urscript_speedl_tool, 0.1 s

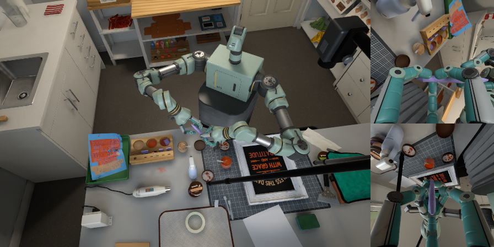R -7 991 593, 61 76 -23, 65 -31 70, 33, tips 0 -24 146, 21 12 146, -22 12 147. L 28 1051 573, -73 64 24, -68 -66 -30, 11, tips 0 13 131, 10 -4 132, -15 -8 132. Base. Camera 1280, -6 84 53, 100 7 0

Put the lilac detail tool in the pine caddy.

speedl(in_tool([-0.012, -0.004, 0.015, 0.00, 0.00, 0.00]), a=5) # right
rq_move(196) # right
set_thumb([0.000, 0.000, 0.000]) # right
set_index([0.000, 0.000, 0.000]) # right
set_middle([0.000, 0.000, 0.000]) # right
speedl(in_tool([0.000, 0.000, 0.000, 0.00, 0.00, 0.00]), a=5) # left
rq_move(255) # left
set_thumb([0.000, 0.000, 0.000]) # left
set_index([0.000, 0.000, 0.000]) # left
set_middle([0.000, 0.000, 0.000]) # left
set_base([0.000, 0.000, 0.00])
